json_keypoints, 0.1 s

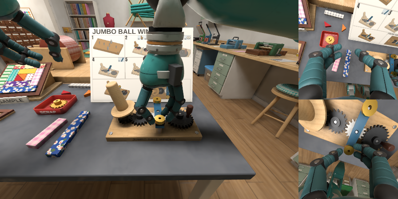R 400 -25 75, 0 0 -100, 44 -90 0, 25, tips 0 -22 145, 12 20 146, -12 21 147. L 462 244 201, 58 1 -81, 11 -99 7, 31, tips 0 25 146, 12 -24 147, -12 -23 146. Base. Head 0 32. Camera 197 0 251, 85 0 -53, 0 -100 0
{"right": {"points": [399.8, -24.6, 195.1, 389.8, -4.1, 75.1, 410.0, -44.9, 75.1], "thumb": [0.0, -22.0, 145.3], "index": [11.5, 20.4, 146.1], "middle": [-11.5, 20.7, 146.8]}, "left": {"points": [392.5, 243.6, 298.6, 464.9, 219.0, 202.7, 459.5, 270.0, 199.3], "thumb": [0.0, 24.9, 145.6], "index": [11.5, -23.8, 146.7], "middle": [-11.5, -23.4, 146.4]}, "base": [0.0, 0.0, 0.000], "head": [0.002, 0.562]}

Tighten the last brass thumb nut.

{"right": {"points": [398.9, -25.6, 195.1, 379.3, -12.5, 75.1, 418.4, -38.5, 75.1], "thumb": [0.0, -22.5, 145.3], "index": [11.5, 21.4, 146.1], "middle": [-11.5, 21.3, 146.7]}, "left": {"points": [392.4, 243.6, 299.1, 464.9, 218.9, 203.2, 459.5, 270.0, 199.8], "thumb": [0.0, 25.0, 145.6], "index": [11.5, -23.0, 146.6], "middle": [-11.5, -23.2, 146.3]}, "base": [0.0, -0.1, 0.000]}
